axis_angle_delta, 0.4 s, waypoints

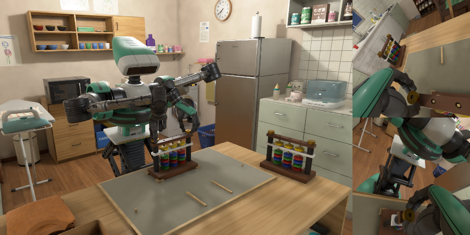R 437 -106 188, 0 0 -100, -91 42 0, 25, tips 15 27 124, 23 66 125, 6 67 126, -10 41 66, -21 39 60. L 437 73 188, 0 0 -100, -82 -57 0, 25, tips 15 -28 124, 23 -67 125, 7 -69 125, -10 -40 66, -21 -39 59. Base. Camera 1298 -607 557, -78 56 -27, 59 81 -2

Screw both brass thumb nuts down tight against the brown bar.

right position: 0.0 0.0 -0.1; rotation: 0.00 0.00 -1.00 34.4; gripper: 0.7; thumb: 0.2 1.3 -0.4; index: -0.1 -0.5 -0.2; middle: 0.0 -0.9 -0.4; ring: 0.0 0.0 -0.3; little: 0.1 0.0 -0.3
left position: 0.0 0.1 0.0; rotation: 0.00 0.00 -1.00 34.3; gripper: 0.9; thumb: 0.0 -0.6 -0.2; index: 0.0 0.4 -0.1; middle: -0.1 0.3 -0.1; ring: 0.0 0.0 -0.1; little: 0.0 -0.1 -0.1
